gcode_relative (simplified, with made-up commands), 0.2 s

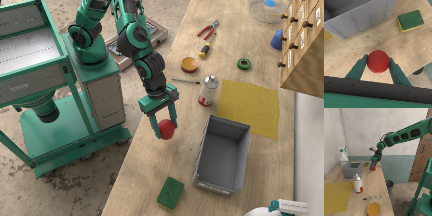R 352 -705 78, 6 -37 -93, -99 -15 0, 64. Camera 113 -1061 880, 28 47 -84, 88 -46 4

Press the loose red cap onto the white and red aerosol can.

G91 G1 X24.7 Y7.8 Z39.2 A-0.1 B0.0 C1.5 S55.5
